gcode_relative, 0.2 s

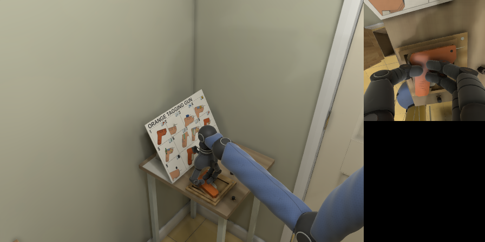R 647 -618 35, 1 1 -100, -56 -83 -1, 4, tips 0 -14 157, 15 13 159, -15 13 158. Base. Camera 372 378 1056, 30 -78 -56, -94 -35 -1

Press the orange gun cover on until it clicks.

G91 G1 X0.1 Y0.0 Z-1.2 A0.0 B0.0 C0.0 S5.8
M100 (thumb) 0.0 1.1 -0.8
